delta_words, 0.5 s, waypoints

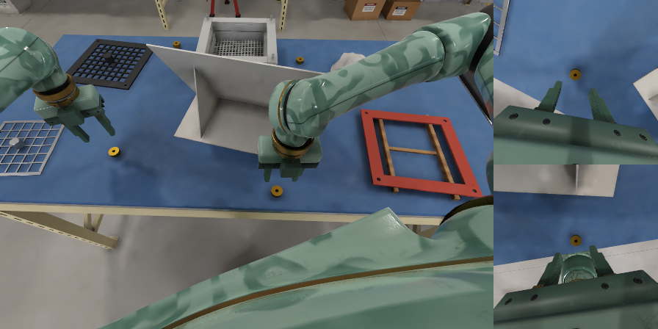R 77 435 225, 0 100 0, 100 0 1, 51. L -378 435 346, 0 100 -1, 94 1 34, 52. Base. Head -21 60. Camera 533, 0 86 51, 100 0 0

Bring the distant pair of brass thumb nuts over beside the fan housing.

R down 87 away 1 tipaway 0 L left 4 down 87 away 4 tipaway 0 B500500500
